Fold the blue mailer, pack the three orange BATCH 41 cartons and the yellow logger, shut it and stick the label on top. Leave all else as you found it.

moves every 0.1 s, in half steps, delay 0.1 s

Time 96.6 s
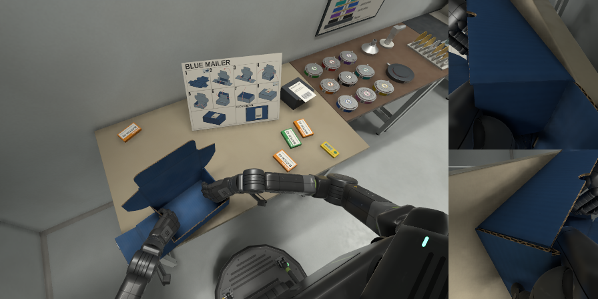C559 R492713333470571564424523439020t516537621i521574625m504569625r488569622l472571609e598684319 L446717301458573553422501437000t510457622i518444625m504447626r487449622l472449609e431655190

Rt503516494i499481495m500487496
R501496504500500503500t503516494i499480495m500486496r500495500l500496500
R501496504496500505500t504517493m500486496r500496500l500496500
R502498506496500505500t504518492i500481495
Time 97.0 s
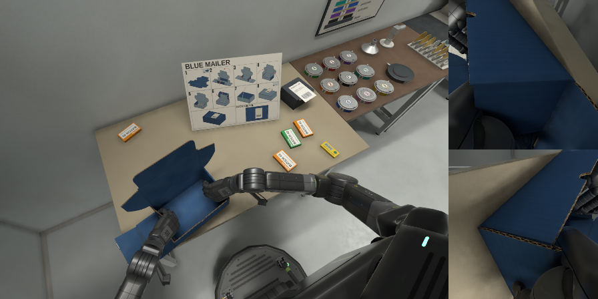C559 R492712334470571564425523439014t515540620i520570625m504566625r488564622l472566609e598683319 L446717301458573554422501437000t510457622i518444625m504447626r487449622l472450609e431654190

R502498506t504519492m501487495r500498500l500497500
R502498506495502506500m501487495r500498500
R502498506493502511500
R502500506490502513500t504520492i499481495m500486495r500495498l500499500
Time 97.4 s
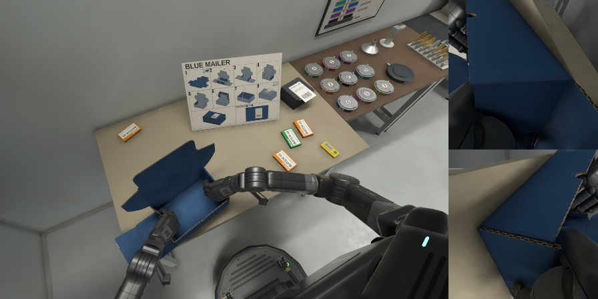C559 R492712334468572562424520438013t515540621i521569625m504566626r488562622l472563609e600683319 L446717301458573554422501437000t510457622i518444625m504447626r487449622l472450609e431654190

R502500506487500515500
R502500506488500517500
R503500508488500517500t505522490i499482494m501485494l500498500
hold
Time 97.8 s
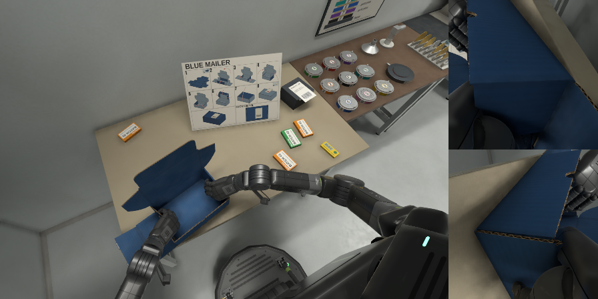C559 R492713333461573556423506437011t515540621i521567625m503564626r487562622l472562609e604684318 L446717301458573553422501437000t510457622i518444625m504447626r487449622l472449609e431654190

hold
hold
R501498504t503512496i499492498m500492497r500498499
R502498503t500500499i500501500m499500500r500500501
R501498502498500501500t500499500m500501500r500501500l500501500
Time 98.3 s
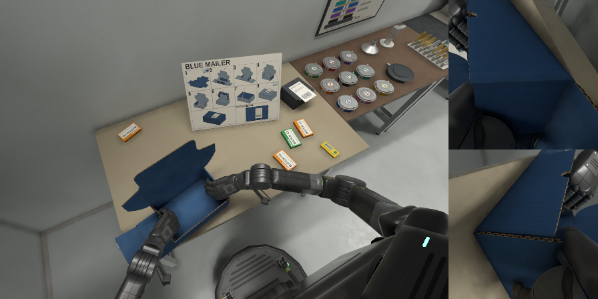C559 R492713333459573554422504437012t514539622i521566625m504565627r487562622l472560609e605685317 L446717301458573553422501437000t510457622i518444625m504447626r487449622l472449609e431655191

R501498502500500500500t500499500i500501500m500501500r500501500l500503500
Rt500499500i500500499m501501499r500502499l500504500
R501500502t500498500i500501500m500501499r500502499l500504500
R498500501505500496500t500497500i500501500m500502499r500503499l500503500
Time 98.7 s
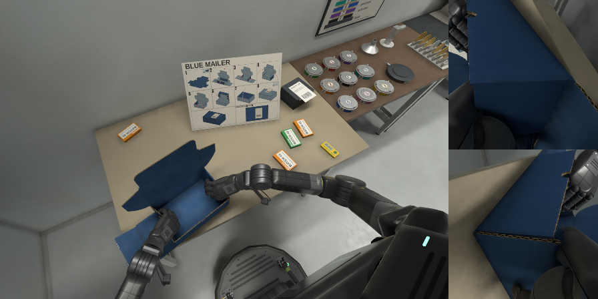C559 R492713333460573555422504437018t514537622i521570625m504568627r487565622l472564609e605685317 L446717301458573553422501437000t510457622i518444625m504447626r487449622l472449609e431655190

R497500500508500491500m500501499r500502500
R496502501510500487500i500500499
R496502501510500487500
R494502502512500486500
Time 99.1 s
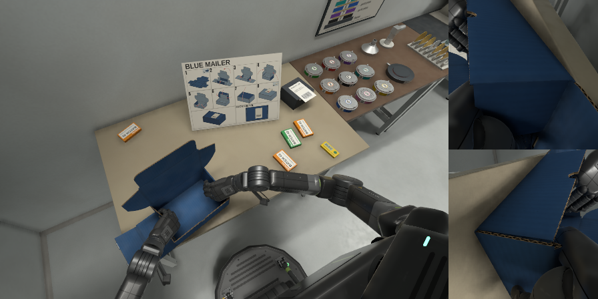C559 R492713333464573558423512438022t514535622i521572625m504570626r487567621l472566609e602684318 L446717301457573553422500437000t510457622i518444625m504447626r487449622l472449609e431655191

R494500499510500487500i501498500
R496500501507500492500
hold
Ri500498500
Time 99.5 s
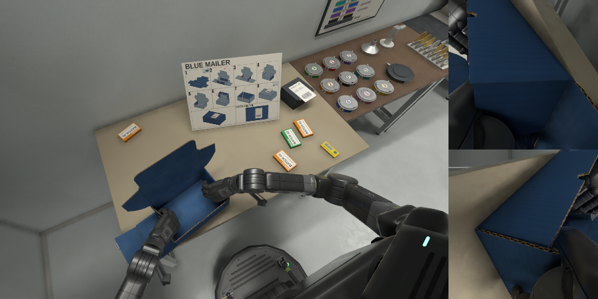C559 R492713333470571563424522439022t514534622i522572625m504570626r487567622l472566609e598684319 L446717301458573553422501437000t510457622i518444625m504447626r487449622l472449609e431655190

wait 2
R501500504502500499500t501497503i499501501m500494500r501495500l501495500
R501498504
R501498504t501499502m500494500r500495500l500495500
R501498504500500497500t500503500i500499499m500499499r500495500l500495500
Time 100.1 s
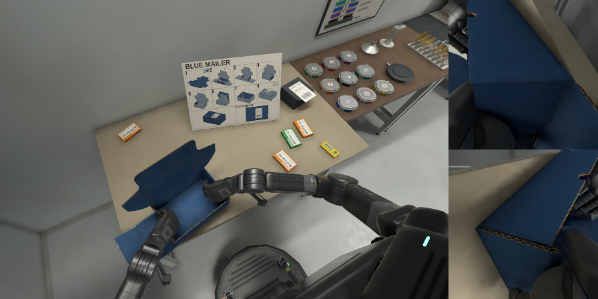C559 R492713333470571564424523439024t515532624i521573626m504567626r488563622l473561609e598683319 L446717301457573553422501437000t510457622i518444625m504447626r487449622l472449609e431655190

R502498506t500505500r500495500l500495500
R502496506r500499500l500495500
R504496505500500503500t500504500l500495500
R502498506496502505500t500504500i500501500
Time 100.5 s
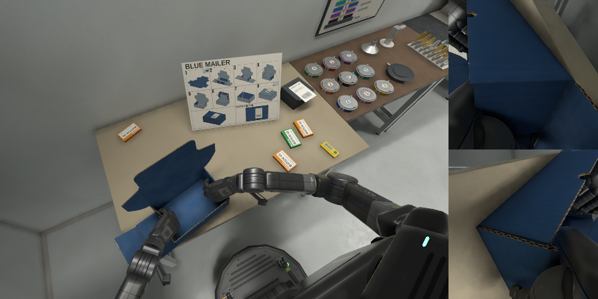C559 R492712334471571564425524439020t515536624i521574625m503568626r487562622l472555609e598683319 L446717301458573553422501437000t510457622i518444625m504447626r487449622l472449609e431655190

Rt500504500
R501498504497500502500t500504500
R501498504496500505500t500505498i500497500m501497499r500503499l500506500
R502498506493500511500t502517493i500491499m501493498l501513500
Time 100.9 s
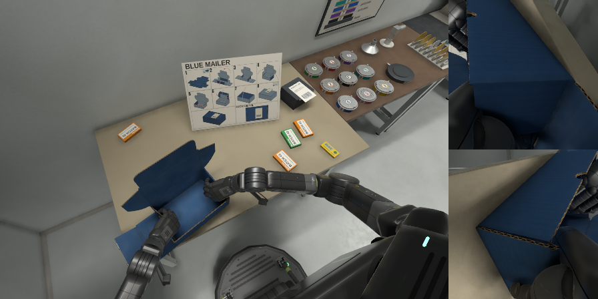C559 R492712334469572562424521438018t515539625i521575625m503569626r487563622l472554610e599683319 L446717301458573553422501437000t510457622i518444625m504447626r487449622l472449609e431655190

R502500506490502513500t503527486i500484496m501489496r501501499
R501502502487500515500t503526487m500488496r501498499
R500502500487500515500t503518492i499490498m500490496r500497499
R500500500489500516500i499492498r500497499
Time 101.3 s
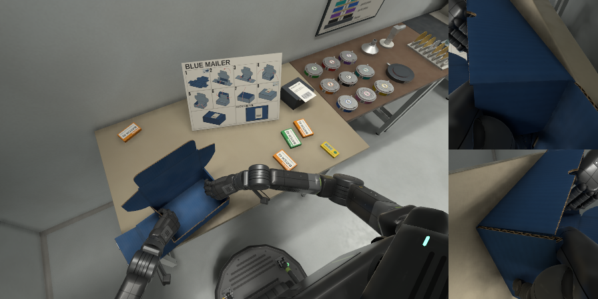C559 R493713334463573557422509438010t515544623i522569624m504567626r488565621l473566610e603684318 L446717301458573553422501437000t510457622i518444625m504447626r487449622l472449609e431654190

R500498500493498511500l500499499
R500498500496498505500t504522489i500492498
Rt504526487i500491498m500490496r500496499
Rt505528485i499489497m500489496l499499500
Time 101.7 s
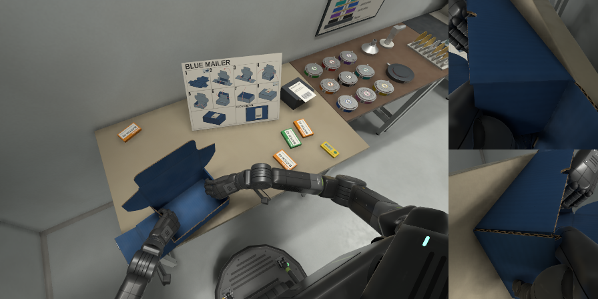C559 R493713334460574554422503438010t515543623i521568624m504567625r488565621l473566609e605684317 L446717301457573553422501437000t510457622i518444625m504447626r487449622l472449609e431655190

Rt504521490i499494498m500491497l499500500
Rm500492497
R498500501t504523489i500493499m500491497
R498508501499498506500t505525488i500492498
R500514500t505523488i500493498
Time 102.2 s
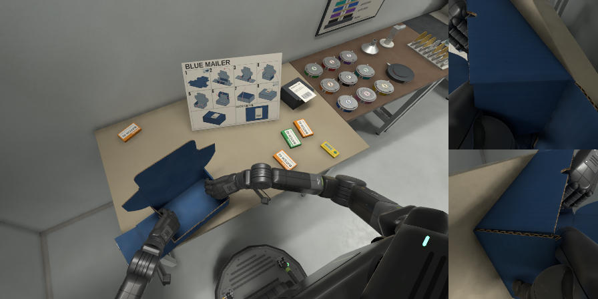C559 R493713334460574554422503438009t515543623i521567624m504566625r487565621l472565609e605684317 L446717301457573553422500437000t510457622i518444625m504447626r487449622l472449609e431655190

R500520500500498500500t505523489i500494498m501492497
R500526500503496498500i500495499
R500530500503496498500t505522490i500496499
R500534500503498498500t504522489i500494498m500494497
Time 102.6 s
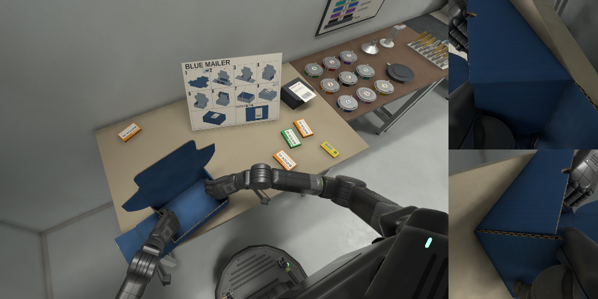C559 R492713334460573555421503438008t514543623i521566624m504565625r487564621l472565609e605685317 L446717301457573553422500437000t510457622i518444625m504447626r487449622l472450609e431655191

R500536500505498496500
R500536500505496496500t504522490
R500536500505496496500
R499536498506496498500r500499500
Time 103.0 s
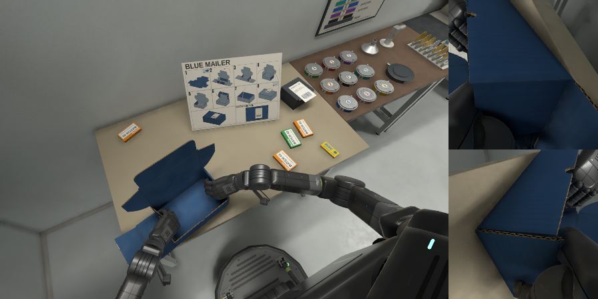C559 R492713334462574556421506439006t513543623i521564623m504563624r487563621l472565609e604684317 L446717301457573553422500437000t510458622i518444625m504447626r487449622l472450609e431655191

Rt505521491m500496499
hold
hold
R500536500504496499500t505520491i500498500r500501500
R499538498
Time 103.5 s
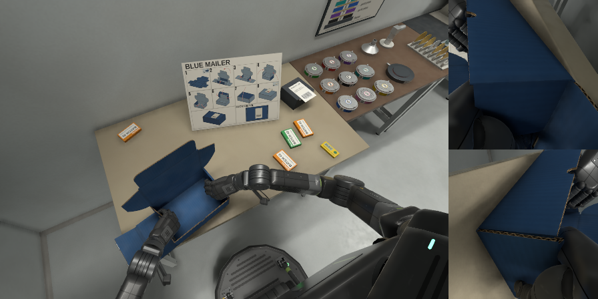C559 R493713334463574556422508438005t512543623i521563623m504562624r487562621l472565609e603684318 L446717301457573553422500437000t510458622i518444625m504447626r487449622l472450609e431655191

R499540498506496498500t505519492i500499500m500497499
R499542498t505518492r500499500
R499542498506498498500
R499542498t506518493
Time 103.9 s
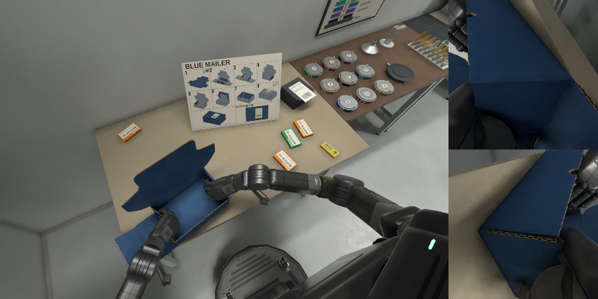C559 R493714334464574557422509438006t512543623i521563623m504562624r487563621l472565609e603684318 L446717301457573553422500437000t510458622i518444625m504447626r487449622l472450609e431655191

Rm501498499r500501500
hold
hold
Rr500499500 Lt504485494i501510496m501506497r501503499l500501500
Lt500499500i500499500m500501500r500501500l500500501
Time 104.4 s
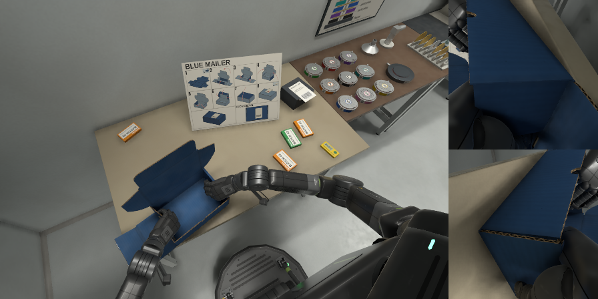C559 R492714334465574557422510438006t511542623i521563623m504562624r487563621l472565609e602684318 L446717301457573553422500437000t510458622i518444625m504447626r487449622l472450609e431655191

Lt500501500m500499500r500499500l500499500
Rr500501500 Lt501501500i500498500m500498500r500498500l500498500
Lt501501499i500497500m500498499r500497500
Lt501501499i500497500m500497499r500497500l500497500
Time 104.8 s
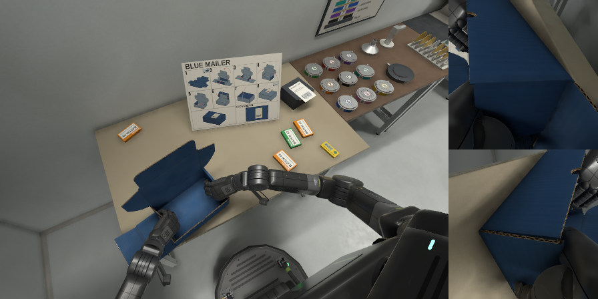C559 R492714334465574557422510438006t511542623i521563623m504562624r487562621l472565609e602684318 L446717301457574553422500437001t509461623i517443625m504445626r487448623l472448609e431654191

Rr500499500 Lt503509501i501493500m500490501r501492499l500488500
Lt505517502i502488500m500486500r500481501l500483500
L496524495t505525501i503479500m500483501r500480499l499483500
Rr500501500 Lt505527500i505471500m500484499r500486499l500483500
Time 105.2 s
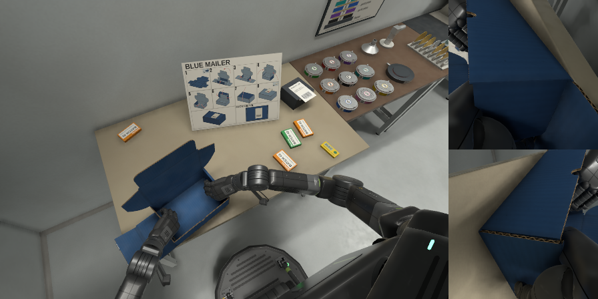C559 R492714334465574557422510438006t511542623i521563623m504562624r487563621l472565609e602684318 L446717300458574552423500437012t511466623i517440624m504438626r488442622l472440609e431654191

Lt504528498i505465500m500484500r500487499l499480500
Lt504526497i506464499m500488500r500483500l500481498
Rr500499500 Lt504525496i508463496m500482500r500481500l501485496
Lt501522494i510464490m500481499r500481500l502489495
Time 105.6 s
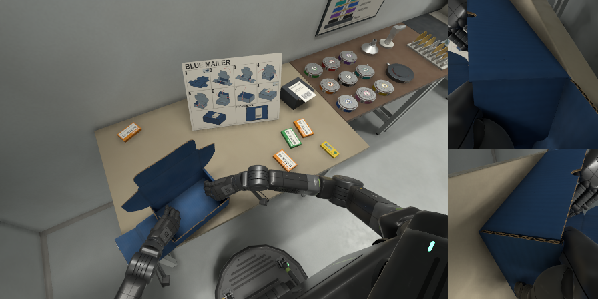C559 R492714334465574557422510438006t511542623i521563623m505562624r487563621l472565609e602684318 L445717300458573553422501437075t517503623i519410624m504416626r487416622l471412609e431654190

R500536500t504513495 L499516498t502522492i509475489m500481498r500481498l501489495
R500532500t501504499i500499500m500499500r500501500 L498492497t502520488i506479485m500487497r500486497l500487493
R500524500t500499500i500501500m500501500r500502500l500501500 L494460499502500503500t499520485i504481483m500484493r500482491l500486491
R501516502t500499500i500502500m500502500r500503500l500502500 L490424500496500498500t499521481i495493493m500481488r500483489l499485488
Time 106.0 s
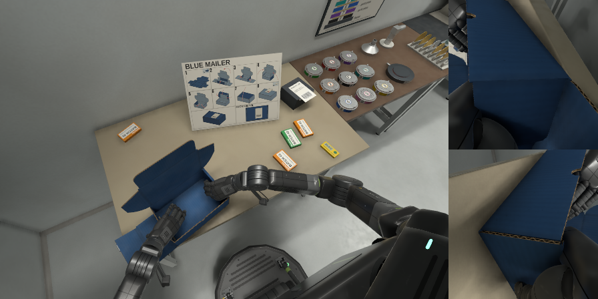C559 R492715334465574557422510438006t511542623i521563623m505562624r487562621l472565609e602684318 L446717300459575551422500437096t520524618i528375614m504395625r487394621l473398604e430653190

R502508503507498502500t501499500i500503500m500503500r500503500l500503500 L488408494484498492500t500507491i492504500m500482487r500483487l498486487
R504500505t501499499i500503500m500503500r500503500l500503500 L479414483468496485500t496502496i492508504
R502496503503500500500t501492500i500507501m500506501r500506500l500506500 L468432472457496478500t495500499i496505503m500494495r500493495
R500494500492502493500t502480500i500514502m500512501r500511501l500510500e488498501 L448456457456498476500t495499500l499496496
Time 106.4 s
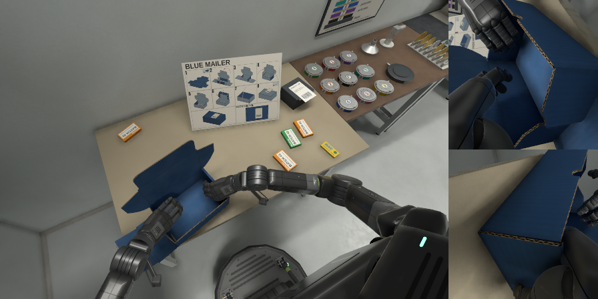C559 R492714334464574557423511437012t511538624i521566623m504565624r487566621l472568609e602684318 L443701297462582542423497436096t520538606i522368606m504372610r487372607l471380589e426641190

R498494497482502486500t503477501i500519502m500516501r500513501l500512500 L431478447458498475500i500501501l499497496
R496494498476502483500t502478501i500521501m500517501r500514501l500517500 L422490442460496475500l499497496
R496496498475502481500t501481500i500520500m500519500r500516500l500517498 L419494441464496477500l499498497
R496496498472504481500t501482500i500517499m500518500r500517500l500514496 L420498440468496482500
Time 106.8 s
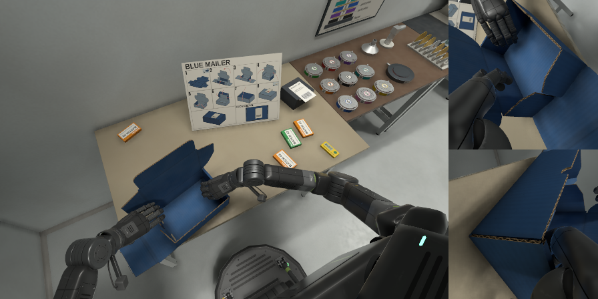C559 R492714333470581551423511437048t514518624i521583626m504579625r487578622l472580609e598682320 L432695287475595517423492436096t515537606i521370607m504370608r487369605l470377585e425635190

R495494496472504481500i500509500m500510500 L421502437473498485500
R495494496474502480500i500502500m500502500r500505499l500504498 L421504437480498490500
R496496498474502480500i500497500l499503499 L422508436486498495500
R496496498474504480500i500497500 L422512436490498500500
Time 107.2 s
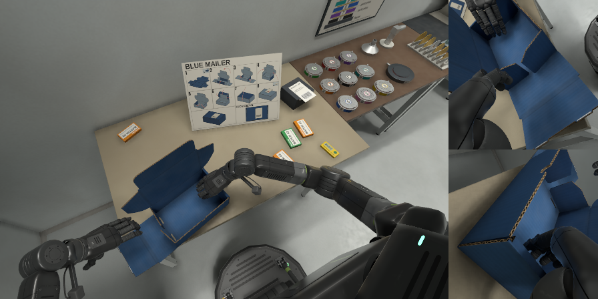C559 R491713332485593533423510437088t515497624i521602625m504598626r487597622l473595607e590678323 L413696272489599495423488437096t515537606i521370607m504370608r487369605l469375583e425635191

R496496495474504480500i500498499 L426518438494500502500
R496496495474504482500i500501498 L435538446497500502500
R496498498476502483500 L451562457497500502500
R499508498486502488500i500502498 L476586476
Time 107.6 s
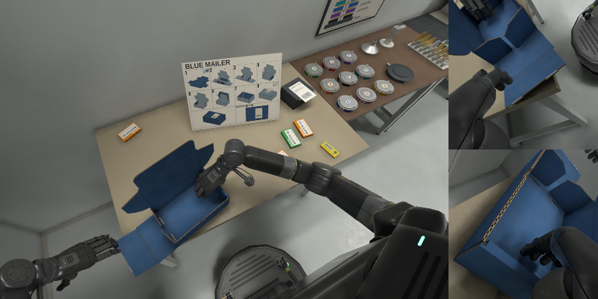C559 R490713331498599517423510437084t515497624i521594627m504596626r487597621l472597606e581674324 L399699261489599491423486437096t515537606i521370607m504370608r487369605l469375583e425635190

R500516500495500496500i500501499 L496590495
R504520499 L519562515
R504518499 L532524525
R503516500 L534494524
